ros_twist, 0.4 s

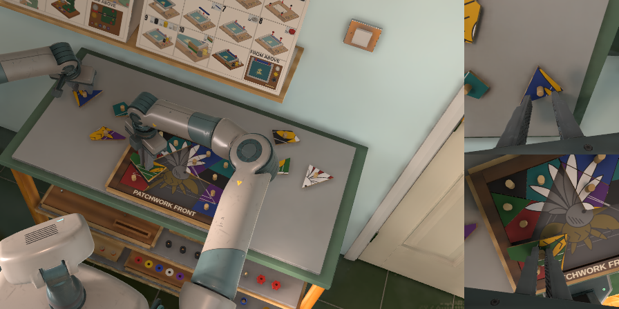R 579 92 74, 0 1 -100, -45 -89 0, 12. L 763 402 60, 36 8 -93, -21 98 0, 36. Base. Camera -192 -312 1451, 54 11 -83, 34 -93 10

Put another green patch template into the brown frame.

right_twist: {linear: {x: -0.003, y: -0.015, z: -0.051}, angular: {x: -0.01, y: 0.00, z: -0.02}}
right_gripper: {position: 0.000}
left_twist: {linear: {x: 0.006, y: -0.002, z: -0.028}, angular: {x: 0.00, y: -0.02, z: 0.02}}
left_gripper: {position: 0.036}
cmd_vel: {linear: {x: 0.000, y: 0.000}, angular: {z: 0.000}}
